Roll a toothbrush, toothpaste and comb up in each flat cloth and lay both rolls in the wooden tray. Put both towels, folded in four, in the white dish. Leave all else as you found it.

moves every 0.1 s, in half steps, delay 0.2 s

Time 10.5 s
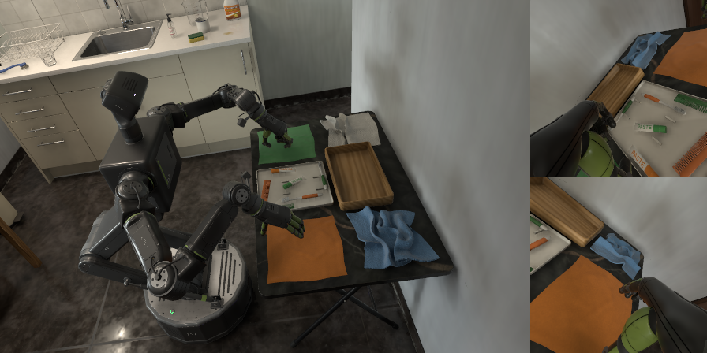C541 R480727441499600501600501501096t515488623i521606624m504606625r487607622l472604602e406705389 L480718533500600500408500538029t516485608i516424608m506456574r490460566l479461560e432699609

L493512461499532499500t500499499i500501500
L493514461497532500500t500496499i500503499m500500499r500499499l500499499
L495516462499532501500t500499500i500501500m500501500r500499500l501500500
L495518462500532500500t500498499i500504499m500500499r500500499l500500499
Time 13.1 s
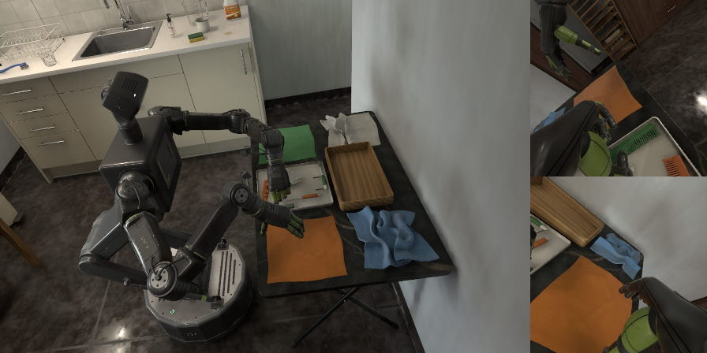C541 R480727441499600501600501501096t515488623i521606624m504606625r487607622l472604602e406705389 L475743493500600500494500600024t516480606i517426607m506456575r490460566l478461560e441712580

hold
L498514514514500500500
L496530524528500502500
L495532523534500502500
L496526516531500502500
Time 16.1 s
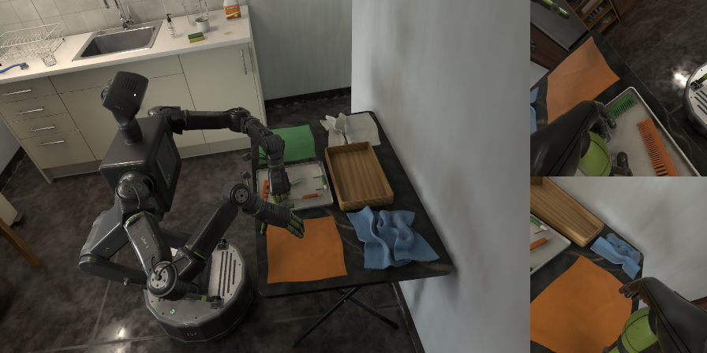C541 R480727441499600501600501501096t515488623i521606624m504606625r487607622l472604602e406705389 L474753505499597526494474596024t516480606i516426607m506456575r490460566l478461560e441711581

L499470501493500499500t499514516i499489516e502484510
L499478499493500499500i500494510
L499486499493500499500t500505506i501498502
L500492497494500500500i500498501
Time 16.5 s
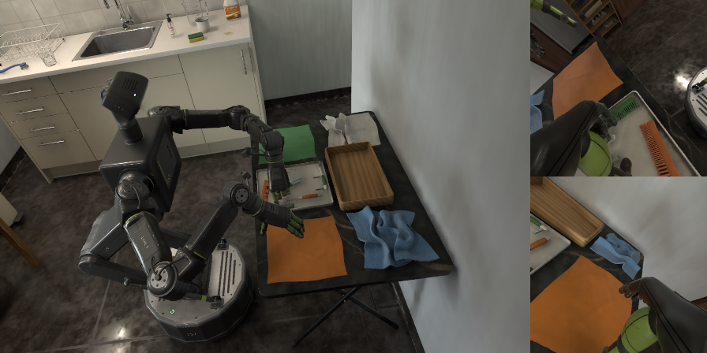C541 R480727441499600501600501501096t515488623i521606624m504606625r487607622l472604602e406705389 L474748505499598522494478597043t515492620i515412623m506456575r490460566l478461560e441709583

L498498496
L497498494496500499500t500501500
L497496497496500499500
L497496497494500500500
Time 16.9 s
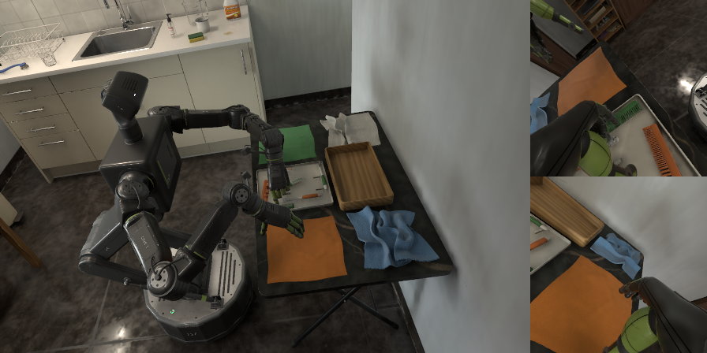C541 R480727441499600501600501501096t515488623i521606624m504606625r487607622l472604602e406705389 L474747503499598518494482598046t515494623i515411624m506456575r490460566l478461560e441709583

L497498494494500500500
L497498494496500499500
hold
L499498499
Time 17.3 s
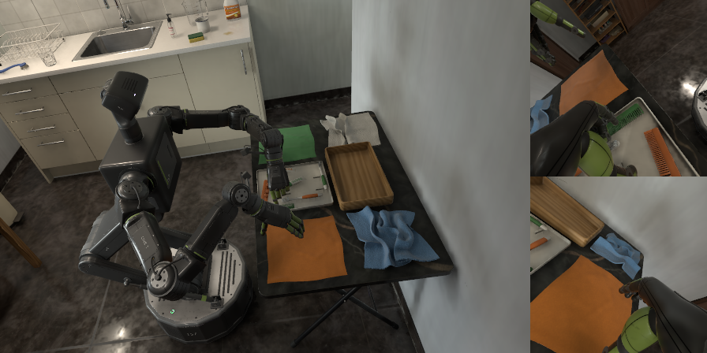C541 R480727441499600501600501501096t515488623i521606624m504606625r487607622l472604602e406705389 L474747502499599515494485599047t515495623i515411624m506456575r490460566l478461560e441710584

hold
hold
L497502503492500500500
L496508502483500501500
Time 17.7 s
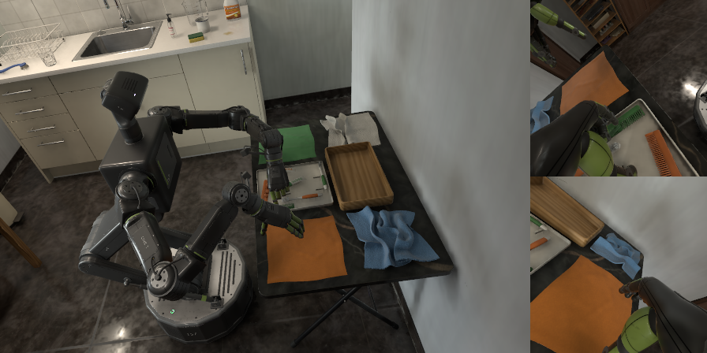C541 R480727441499600501600501501096t515488623i521606624m504606625r487607622l472604602e406705389 L474747501499599514494486599047t515495623i515411624m506456575r490460566l478461560e441710583

L497510503482500499500
L497510503483500498500
L497508503489500498500
L499510501
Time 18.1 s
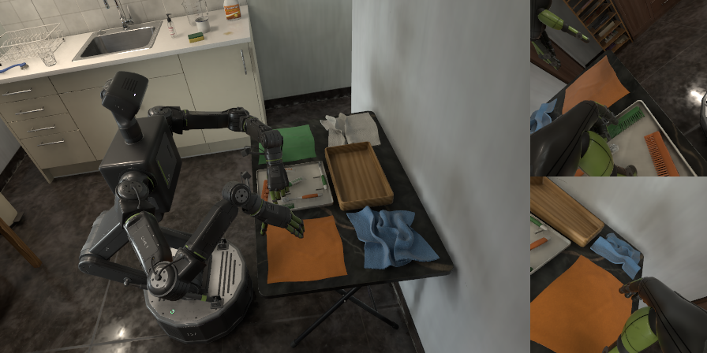C541 R480727441499600501600501501096t515488623i521606624m504606625r487607622l472604602e406705389 L474749501500600503494497600047t515495623i515411624m506456575r490460566l478461560e438715588

L499508501
L499506501
L497504506
L497504509
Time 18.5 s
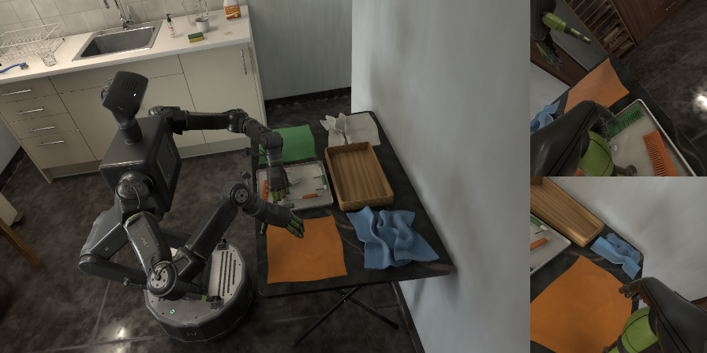C541 R480727441499600501600501501096t515488623i521606624m504606625r487607622l472604602e406705389 L474751501501600499494501600047t515495623i515411624m506456575r490460566l478461560e437717589

L498504514
L498504517
Li501503500
Li501504500
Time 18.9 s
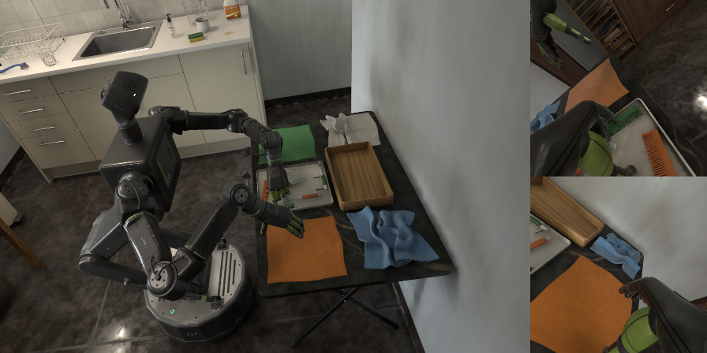C541 R480727441499600501600501501096t515488623i521606624m504606625r487607622l472604602e406705389 L474751502501600499494501600048t515495623i514408624m506456575r490460566l478461560e436717591

Li501505500
hold
Li501504500
hold
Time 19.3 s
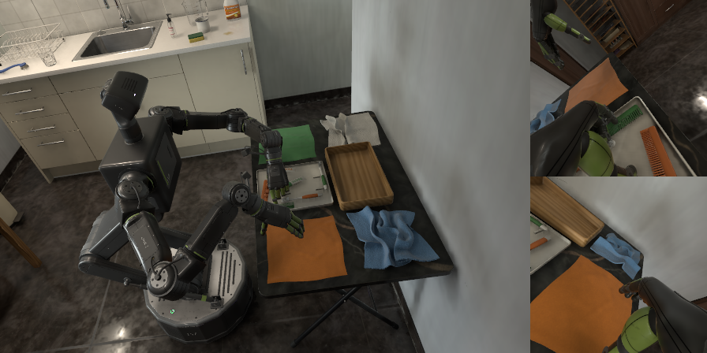C541 R480727441499600501600501501096t515488623i521606624m504606625r487607622l472604602e406705389 L474751503501600499494501600047t515495623i515410624m506456575r490460566l478461560e436717591

L497502506
L497502509i500503501
L498502514
L496502516
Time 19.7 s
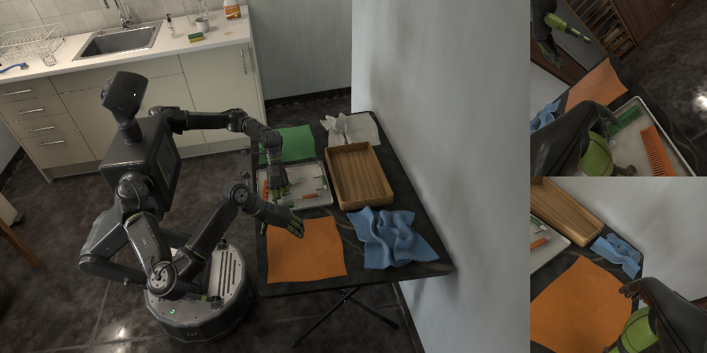C541 R480727441499600501600501501096t515488623i521606624m504606625r487607622l472604602e406705389 L474751504501600499494501600047t515496623i516411623m506456575r490460566l478461560e436717591

L496504516
L498504517
L498504517
L498504517
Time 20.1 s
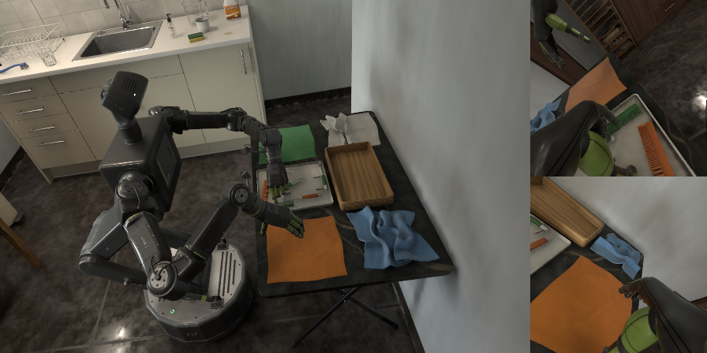C541 R480727441499600501600501501096t515488623i521606624m504606625r487607622l472604602e406705389 L473751506501600499494501600047t515496623i515411624m506456575r490460566l478461560e435717593

L496504516
Li500502500
hold
hold
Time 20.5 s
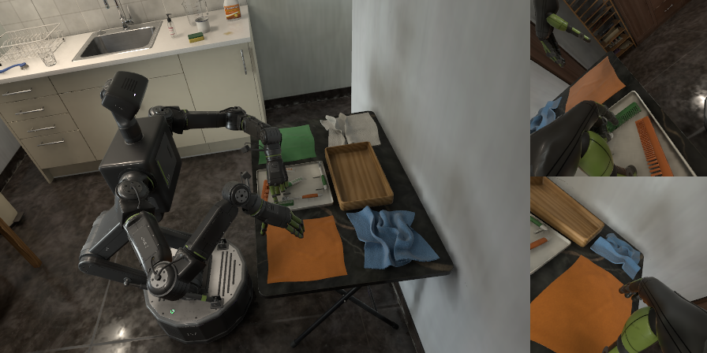C541 R480727441499600501600501501096t515488623i521606624m504606625r487607622l472604602e406705389 L473751509501600499494501600047t515496623i515411624m506456575r490460566l478461560e434718595

L497502509
L499502513
L499502513501500501500i500502501
L498502511
L498502511
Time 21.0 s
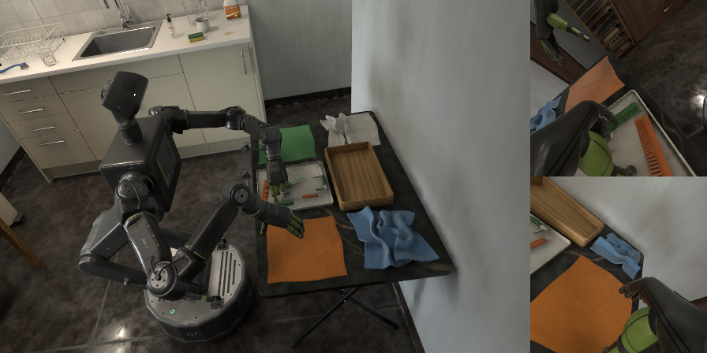C541 R480727441499600501600501501096t515488623i521606624m504606625r487607622l472604602e406705389 L473751510501600499494501600047t515496623i515411624m506456575r490460566l478461560e434718596

L498502511i500502500
hold
hold
L499502504
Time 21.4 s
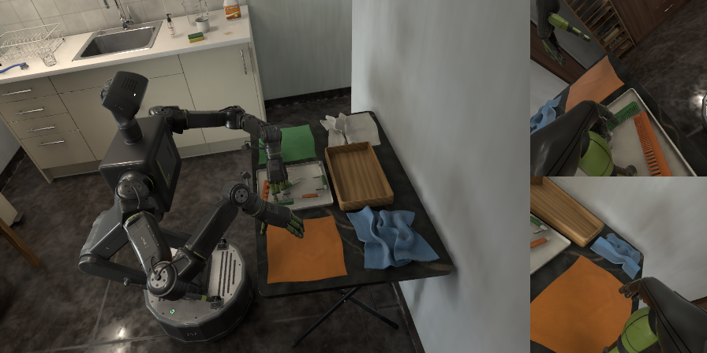C541 R480727441499600501600501501096t515488623i521606624m504606625r487607622l472604602e406705389 L473751511500600499494501600047t515496623i515411624m506456575r490460566l478461560e433718597

hold
L499500504
L499490501i501502500
L499480499t500499498i501505495
L498482490t500492492i501511483
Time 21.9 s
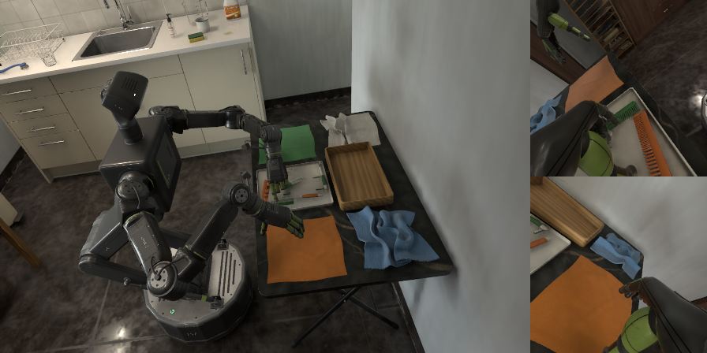C541 R480727441499600501600501501096t515488623i521606624m504606625r487607622l472604602e406705389 L473750512500600499494501600046t515495623i515412624m506456575r490460566l478461560e434717597

L498492482t501488484i501510484
L501498473t501488486i501508489
L502498466t500491491i500502497
L500498465t499498497i500503500
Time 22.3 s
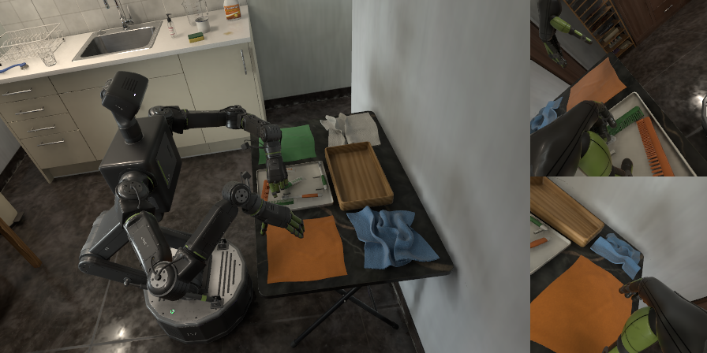C541 R480727441499600501600501501096t515488623i521606624m504606625r487607622l472604602e406705389 L473748508500600500494500600029t517484609i516424608m506456575r490460566l478461560e435716594

L500498467t500499499i500501500m500500499
L501498476t501496499i501505499m500500498r500500498l501500498
L499500483t500499500i500502500m500500499r500500499l501500499
L498502493t500495499i501506498m500500498r500500498l501500498
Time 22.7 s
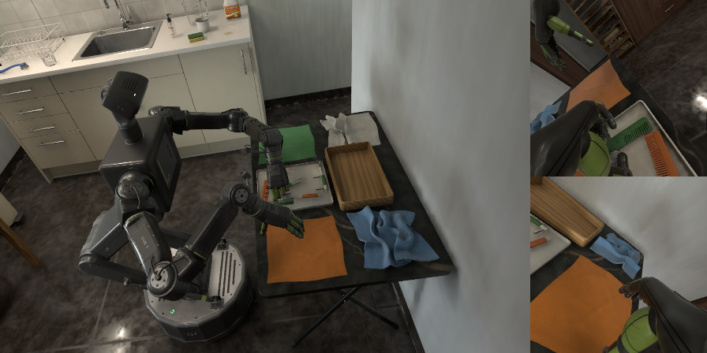C541 R480727441499600501600501501096t515488623i521606624m504606625r487607622l472604602e406705389 L474748500500600500494500600024t516480606i517427607m506456574r490460566l478461560e438716588

L499502499t500501500i500498500m500500501r500500501l500500501
L499506501
L499508501
L499510501
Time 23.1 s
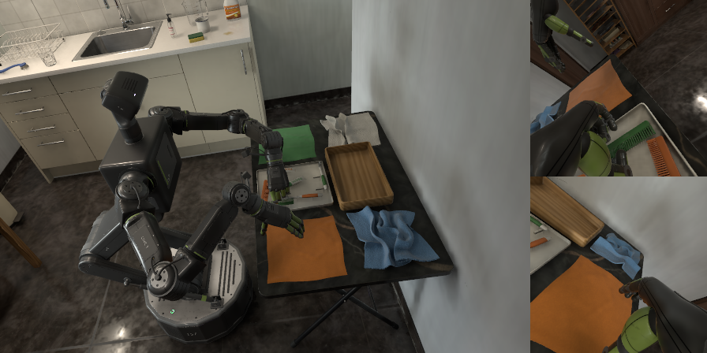C541 R480727441499600501600501501096t515488623i521606624m504606625r487607622l472604602e406705389 L474750499500600500494500600021t516478606i517428607m506456574r490460566l479461559e438717587

L499510501i500500501
hold
hold
hold
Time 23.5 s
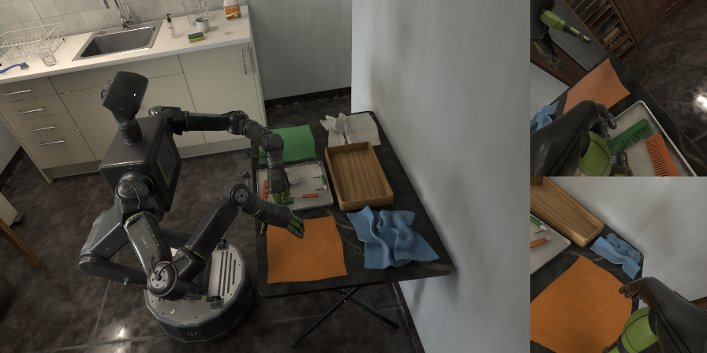C541 R480727441499600501600501501096t515488623i521606624m504606625r487607622l472604602e406705389 L474752499500600500494500600023t517479606i517427608m506456574r490460566l479461560e437718587

L499504501t500499500i500502499
L500508503t500496499i500505498m500500498r500500498l500500498
L501510501t500498500i500502499m500500499r500500499l501500500
L500508500t500496499i500504499m500500498r500500498l500500498
L497508500t500501501i500498501m500500501r500500501l500500501
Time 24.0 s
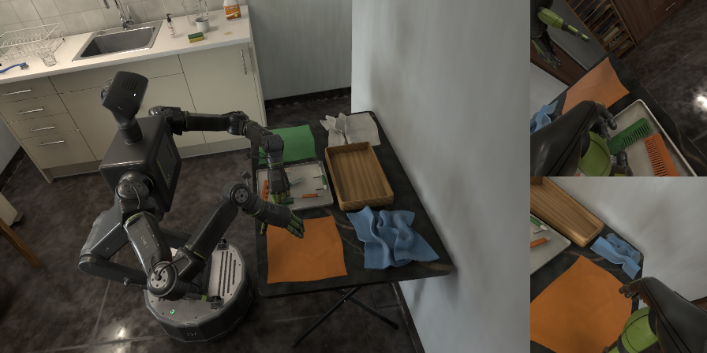C541 R480727441499600501600501501096t515488623i521606624m504606625r487607622l472604602e406705389 L474753499500600500494500600019t517477606i517430607m506456573r490460565l478461559e437719586

L499508501
L499508501
L499506501m500500501
hold
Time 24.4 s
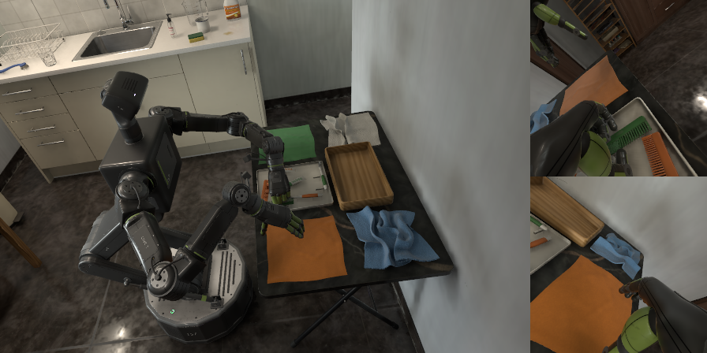C541 R480727441499600501600501501096t515488623i521606624m504606625r487607622l472604602e406705389 L474755499500600500494500600019t517477606i517429607m506456574r490460566l478461559e437720586

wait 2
L499500501
L499502501i499500500
Le501494501
Li499500501
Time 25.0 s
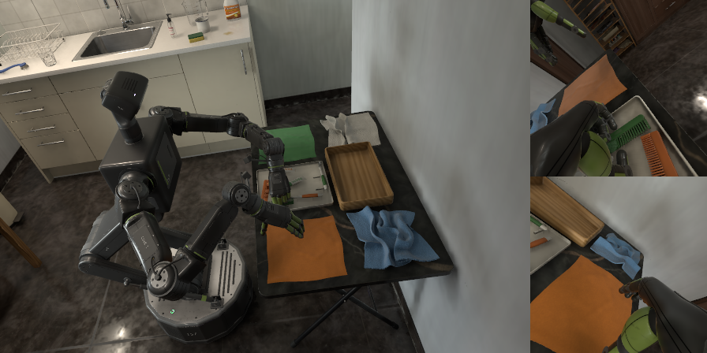C541 R480727441499600501600501501096t515488623i521606624m504606625r487607622l472604602e406705389 L474756499500600499494501600020t517478606i517429607m506456574r490460566l478461560e436720586

hold
hold
Lt501495500i501504501
hold
Li501505501
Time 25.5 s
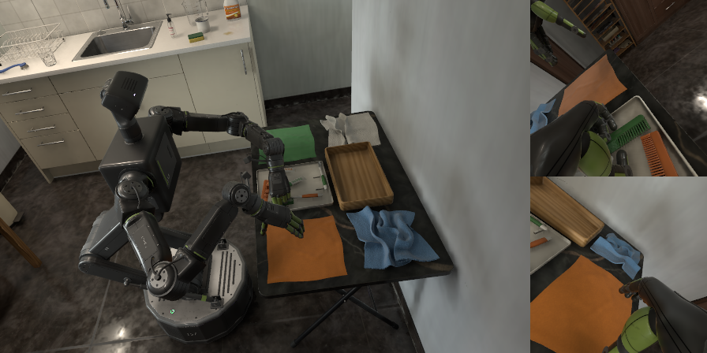C541 R480727441499600501600501501096t515488623i521606624m504606625r487607622l472604602e406705389 L474756499500600499494501600020t517478606i517430607m506456574r490460566l478461560e437719587

Lt500498500i500505500
Lt499502500i499500500
Lt500500499i500502499m500500498r500500499l501500499
Lt500498499m500500497r500500497l501500497
Lt501496499i501504499m500500497
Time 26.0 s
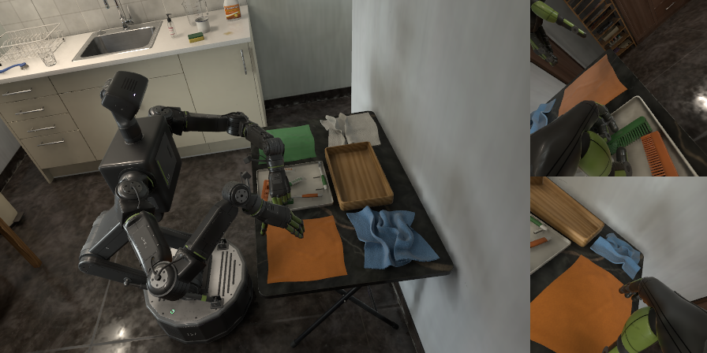C541 R480727441499600501600501501096t515488623i521606624m504606625r487607622l472604602e406705389 L474756499500600500494500600014t517475606i517434607m506456574r490460566l478461559e437719587

Lm500500497r500500497
Lt500497499m500500497r500500497l500500498
Lm500500497l500500498
Lm500500497r500500497l500499498
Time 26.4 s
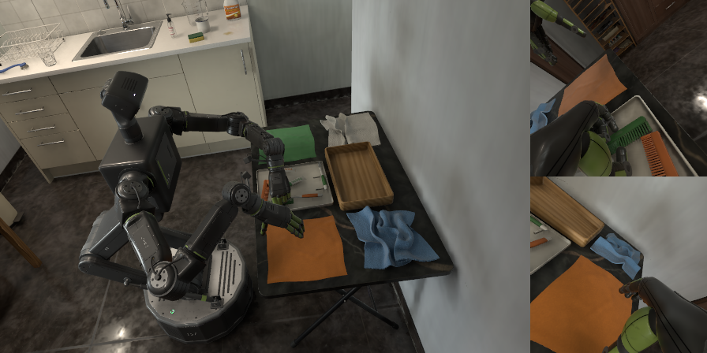C541 R480727441499600501600501501096t515488623i521606624m504606625r487607622l472604602e406705389 L475756499500600500494500600013t517473606i518434607m506456570r490460562l479461556e437719587

Lm500500497r500499497l501499498
hold
Lm500499498l500499498
L499496501
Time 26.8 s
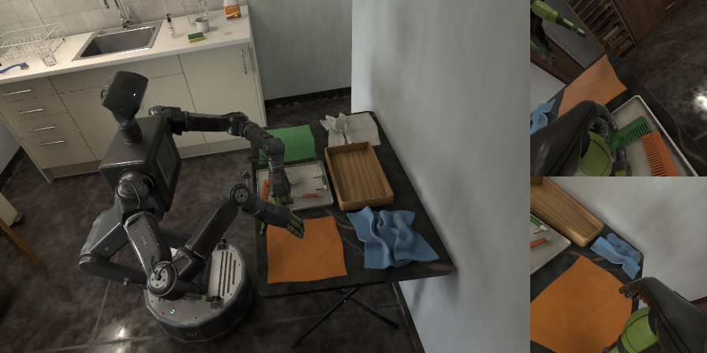C541 R480727441499600501600501501096t515488623i521606624m504606625r487607622l472604602e406705389 L475756499500600500494500600013t517473606i518434607m506456566r490459559l479460554e437719587

L497490500m500499498r499499499
L497482500
L497478500
L499478501
L499478501
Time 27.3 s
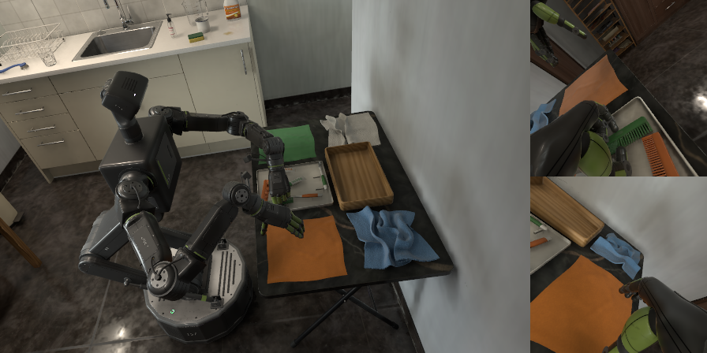C541 R480727441499600501600501501096t515488623i521606624m504606625r487607622l472604602e406705389 L474754499500600500494500600013t517473606i518434608m506455564r490458558l478459552e437718587

L500480500
L500480500
L499484501
hold
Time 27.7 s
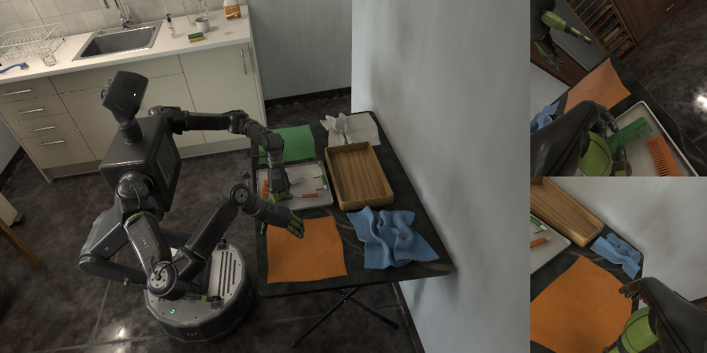C541 R480727441499600501600501501096t515488623i521606624m504606625r487607622l472604602e406705389 L475750499500600500494500600013t517473606i518434608m506455564r490458558l478459552e438716586

hold
hold
L499476516500494500500
L502456530500486500500
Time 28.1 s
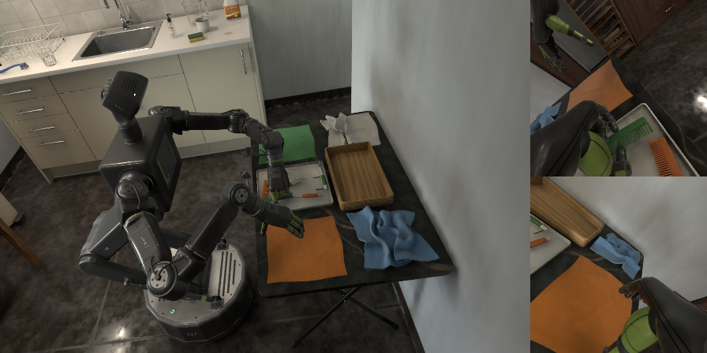C541 R480727441499600501600501501096t515488623i521606624m504606625r487607622l472604602e406705389 L474749499500600500494500600013t517473606i518434607m506455564r490458558l478459552e438716586

L504454539500484500500
L503466544500482500500
L503478547500476500500
L503488552500470500500
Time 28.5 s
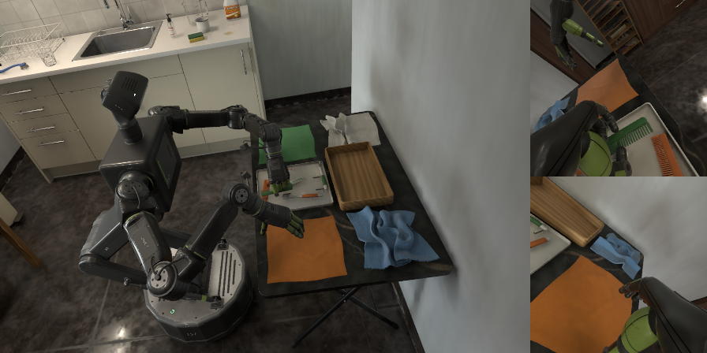C541 R480727441499600501600501501096t515488623i521606624m504606625r487607622l472604602e406705389 L475741505500600500484500599013t517473606i518434608m506455564r490458558l478459552e437712593

L503494558500466500500
L502494562500466500500
L502494565500466500500
L502494571500466500500e468490555
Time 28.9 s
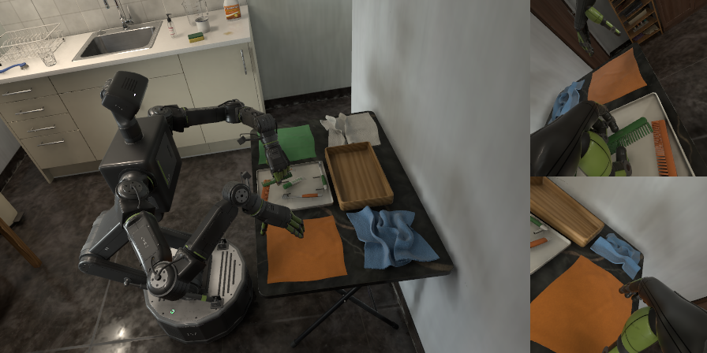C541 R480727441499600501600501501096t515488623i521606624m504606625r487607622l472604602e406705389 L476739517500600500462500593013t517473606i518434608m506455564r490458558l478459552e432712604

L504494575500466500500
L504494575500466500500
L504496575501466501500
L502496576501466501500
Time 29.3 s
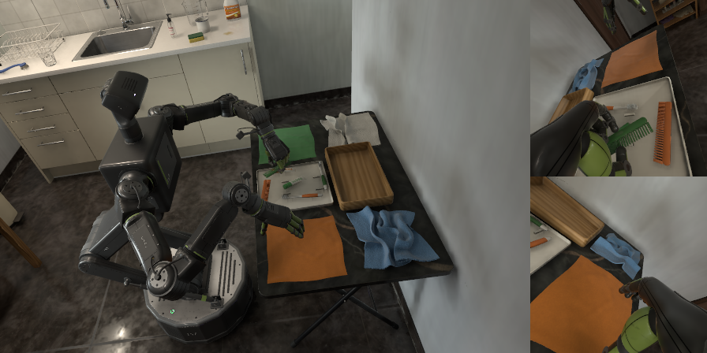C541 R480727441499600501600501501096t515488623i521606624m504606625r487607622l472604602e406705389 L477738532500600499439501580013t517473606i518434608m506455564r490458558l478459552e424710616

L502496576500466500500
L502496576501466499500
L502498574501466499500
L502498571500468500500
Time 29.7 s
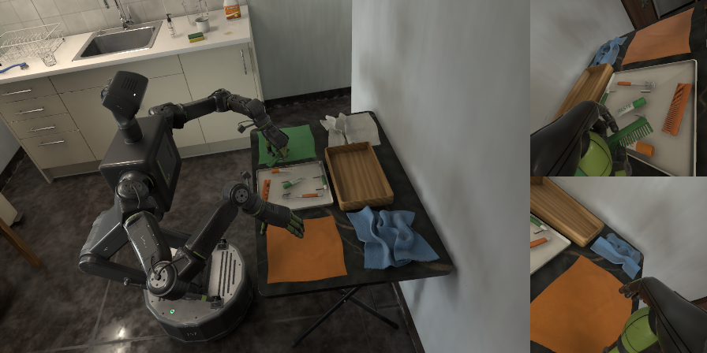C541 R480727441499600501600501501096t515488623i521606624m504606625r487607622l472604602e406705389 L478738549500600500421500561013t517473606i518434608m506455564r490458558l478459552e415708625

L502498568500468500500
L502498565501466501500
L500502561501470501500
L502506559500474500500
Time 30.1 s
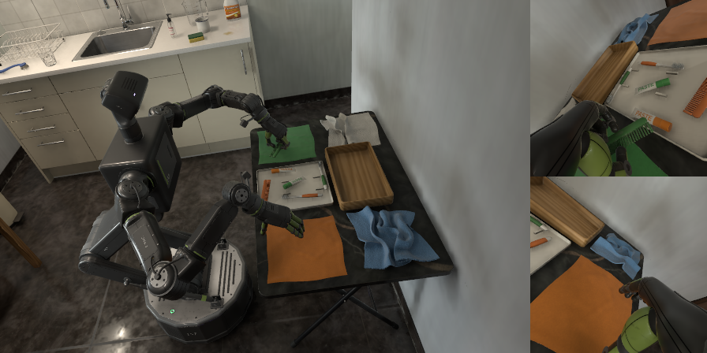C541 R480727441499600501600501501096t515488623i521606624m504606625r487607622l472604602e406705389 L479738564500600500408500539013t517473606i518434608m506455564r490458558l478459552e408707631

L500512558500476500500
L502516557501476499500e472488518
L502522554501476499500e475490515
L500526552501476499500
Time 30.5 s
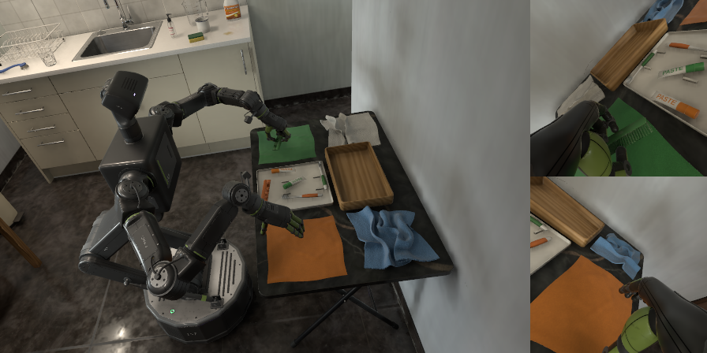C541 R480727441499600501600501501096t515488623i521606624m504606625r487607622l472604602e406705389 L480740577500600499402500520013t517473606i518434608m506455564r490458558l478459552e401705636

L499528551500476500500
L499528548500476500500
L499516530500486500500
hold
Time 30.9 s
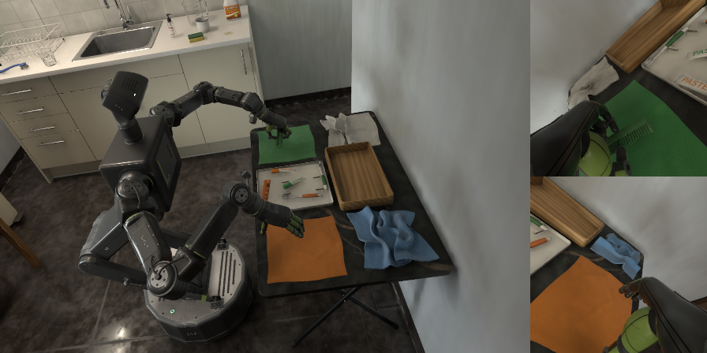C541 R480726441499600501600501501096t515488623i521606624m504606625r487607622l472604602e406705389 L480746589500600500400500501013t517473606i518434608m506455564r490458558l478459552e396705638

hold
L499498499
hold
L496508499500498500500
L493516499
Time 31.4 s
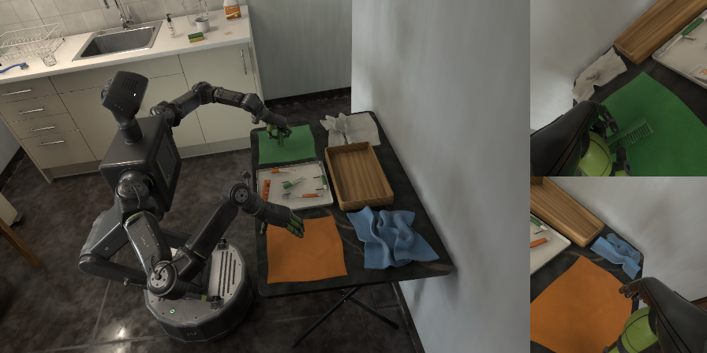C541 R480727441499600501600501501096t515488623i521606624m504606625r487607622l472604602e406705389 L480748591500600500400500497013t517473606i518434608m506455564r490458558l478459552e395705638

L494518497
L496516499
L496514499
L497514500
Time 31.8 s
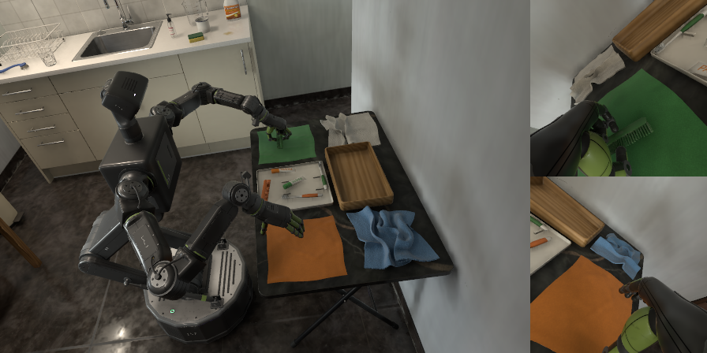C541 R480727441499600501600501501096t515488623i521606624m504606625r487607622l472604602e406705389 L480751591500600500400500496013t517473606i518434608m506455564r490458558l478459552e395706638

L497512500
L497510500
L497506500
L500506500
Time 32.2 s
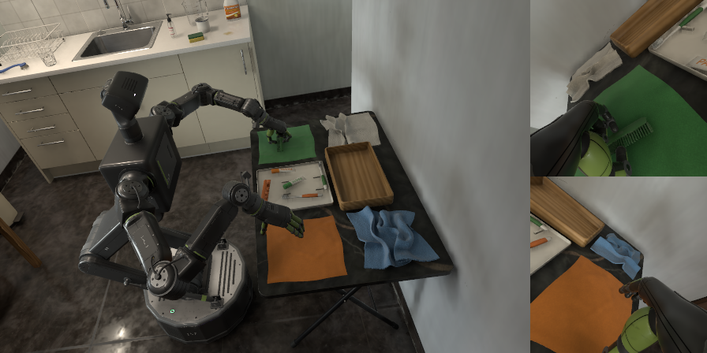C541 R480727441499600501600501501096t515488623i521606624m504606625r487607622l472604602e406705389 L479755591500600500400500496013t517473606i518434608m506455564r490458558l478459552e394707638

hold
L499500499
hold
hold
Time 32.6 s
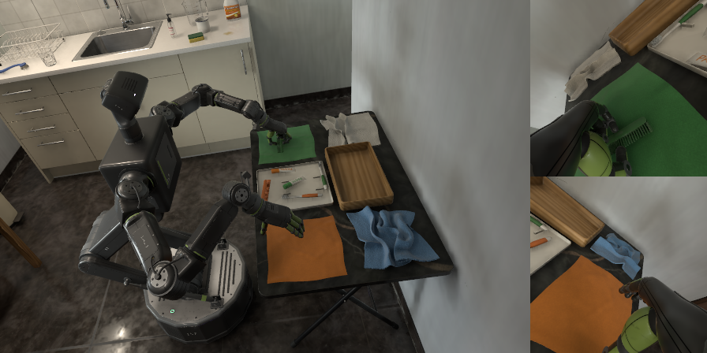C541 R480727441499600501600501501096t515488623i521606624m504606625r487607622l472604602e406705389 L480756591500600500400500496013t517473606i518434608m506455564r490458558l478459552e394708638

Lt500498499
Lt500499500i500501500
Lt500501500i500499500
Lt500504500i500497500
Lt499506500i499494500
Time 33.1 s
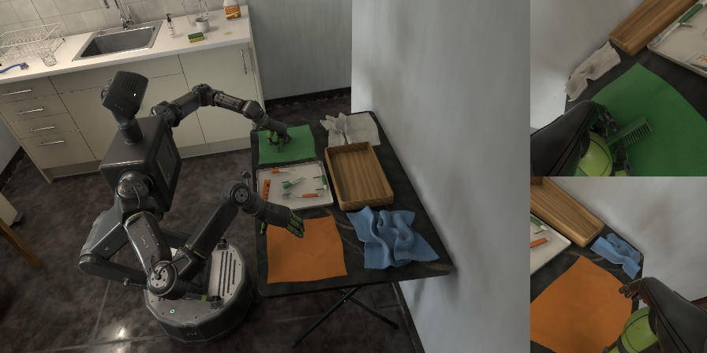C541 R480727441499600501600501501096t515488623i521606624m504606625r487607622l472604602e406705389 L479756591500600500400500496013t517473607i518434608m506455564r490458558l478459552e394708638

Lt499506500i499493500m500501504r500500502l500502502
Lm500501507l500502503
Lm500501507r500501506l501502503
Lm500500506l501502503
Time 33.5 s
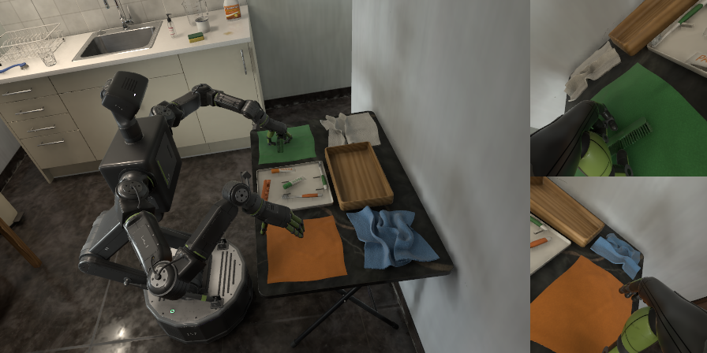C541 R480727441499600501600501501096t515488623i521606624m504606625r487607622l472604602e406705389 L479756591500600500400500496022t517479607i517428608m506456566r490459559l478460553e394708638

Lr500501505l501501503
Lr500500502
Lm500500501r500500502
Ll500499501
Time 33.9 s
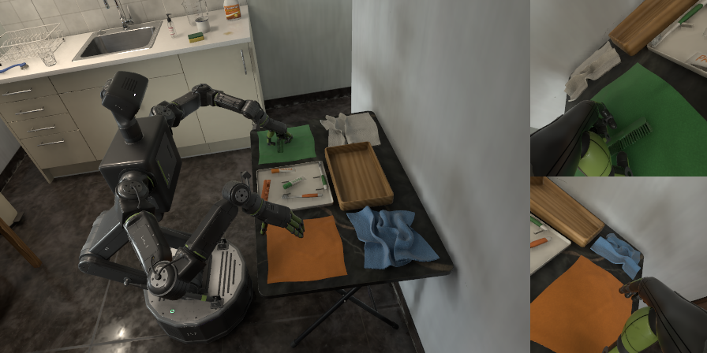C541 R480727441499600501600501501096t515488623i521606624m504606625r487607622l472604602e406705389 L479756591500600500400500496024t516480606i517426608m506456573r490460564l479462557e394708638

Lm500500501
Ll500499501
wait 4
L499498499
hold
hold
hold
L497490500
L497482500
L500476500
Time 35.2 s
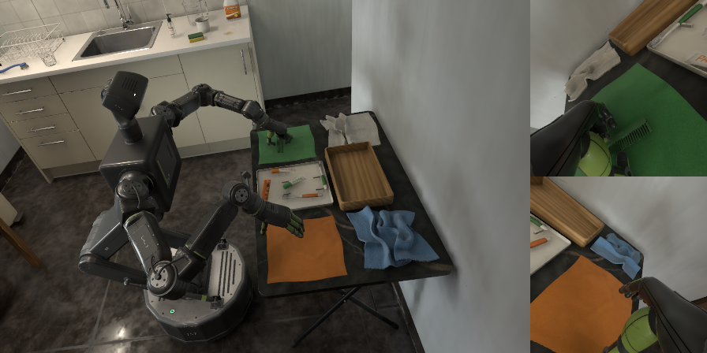C541 R480727441499600501600501501096t515488623i521606624m504606625r487607622l472604602e406705389 L479756591500600500400500496024t516480606i517426608m506456574r490460566l478461559e394707638

L499474499
L500472497
L504466493
L507462487
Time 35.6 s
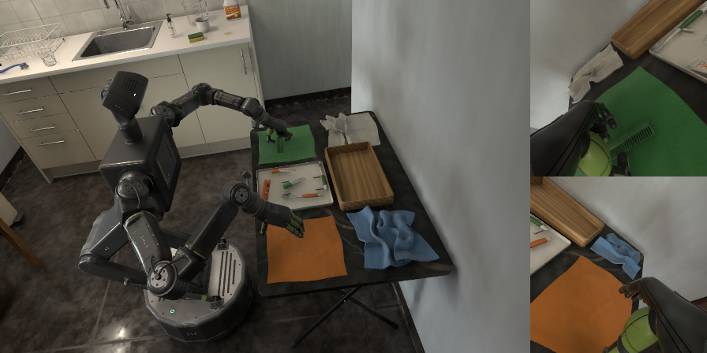C541 R480727441499600501600501501096t515488623i521606624m504606625r487607622l472604602e406705389 L479751591500600500400500496024t516480606i517426608m506456574r490460566l478461559e395706638

L509456481
L512452476
L513452474
L508470483
